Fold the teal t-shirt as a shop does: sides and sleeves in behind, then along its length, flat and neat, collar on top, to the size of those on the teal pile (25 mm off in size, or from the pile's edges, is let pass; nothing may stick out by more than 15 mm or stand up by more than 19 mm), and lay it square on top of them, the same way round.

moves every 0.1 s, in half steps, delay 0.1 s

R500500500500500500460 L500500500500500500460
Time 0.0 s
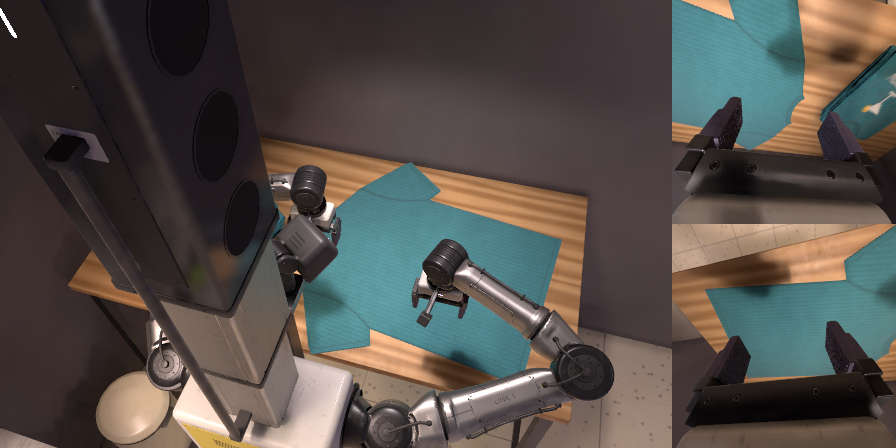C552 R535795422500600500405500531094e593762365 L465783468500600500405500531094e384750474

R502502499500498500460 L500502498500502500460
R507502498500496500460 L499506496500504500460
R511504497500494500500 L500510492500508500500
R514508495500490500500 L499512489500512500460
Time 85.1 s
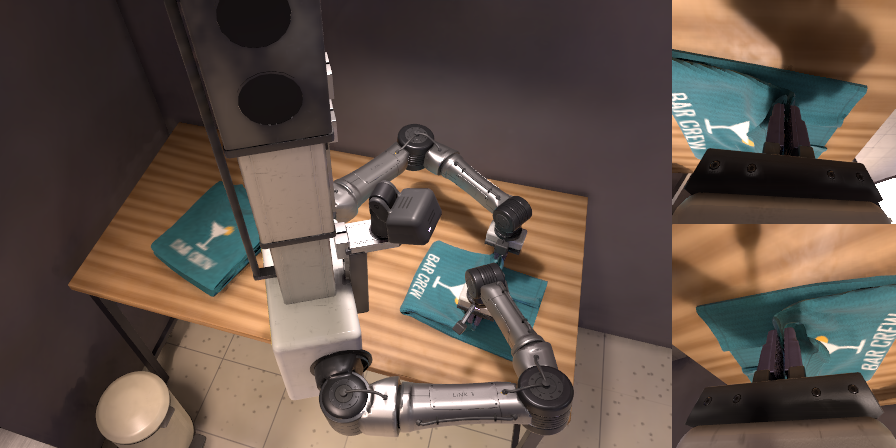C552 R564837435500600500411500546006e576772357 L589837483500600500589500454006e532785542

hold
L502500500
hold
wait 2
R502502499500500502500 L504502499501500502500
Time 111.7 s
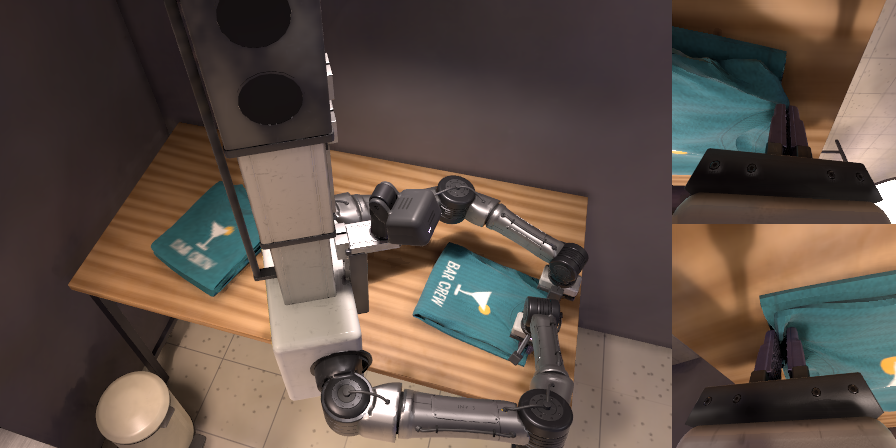C552 R598856423500600500411500546016e575783349 L621852456500600500589499454002e554795502

R514496493496500493500 L510506494498500493500
R517496490498500493500 L510508494496500493500
R521498489497500495500 L512508495494500490500e501500502
R519500490497500495500 L509506496494500490500
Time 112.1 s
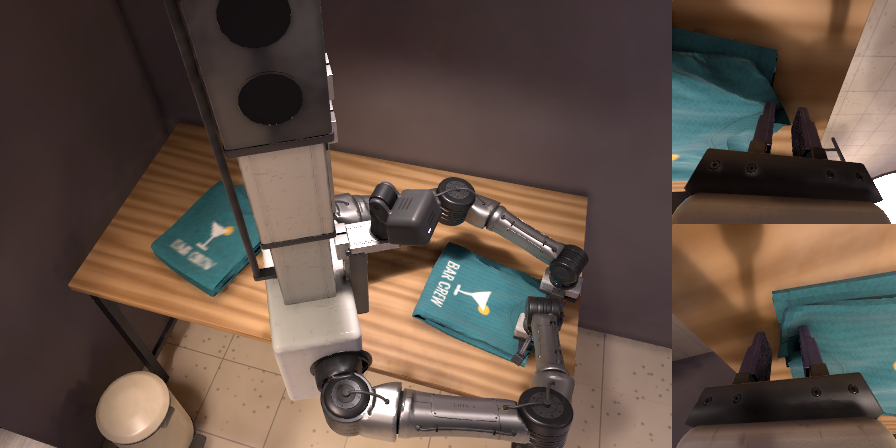C552 R601855422505600497411506546035e575781349 L623853454505600498588495454028e554796501

R516500494497500495500 L507506498496500493500
R514500495497500495500 L505508497497500495500
R514500495497500495500 L507506496497500495500
R514502495497500495500 L509504496497500495500
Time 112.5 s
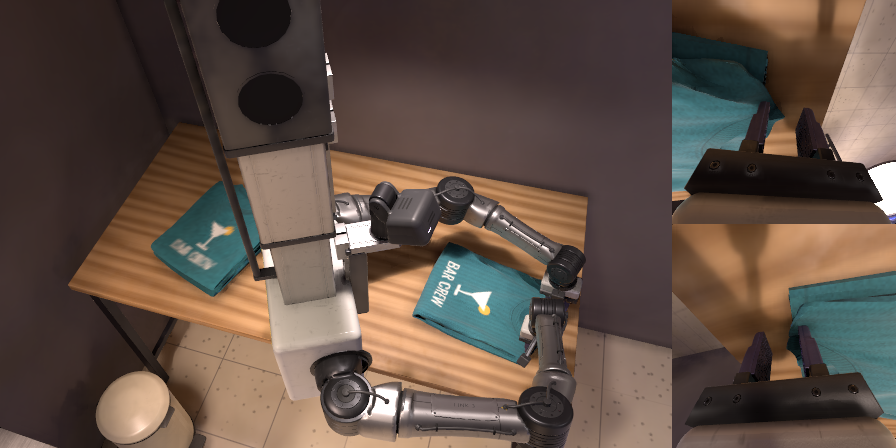C552 R604855420509600495412510546035e575781350 L625855454510599494588488454035e554797502

R514504495e500492506 L509506496499500496500
R513506497499500496500e501496504 L507504496
R514506495497500495500 L508502494499500498500
R514506495 L510502494
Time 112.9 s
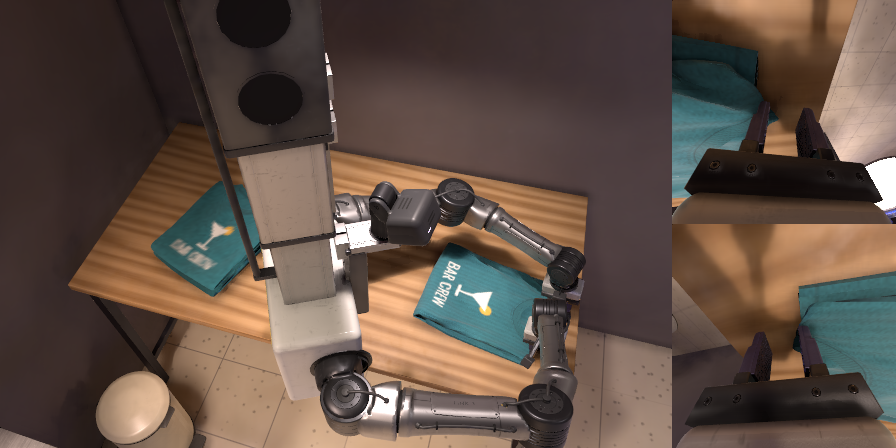C552 R607855419512599494412513546036e576780351 L627856453513599493588485454035e554797501

R512506495499500498500 L509502496499500498500
R512506493497500495500 L510500494
R512506493497500495500 L507502496499500498500
R515506491 L508502494499500498500
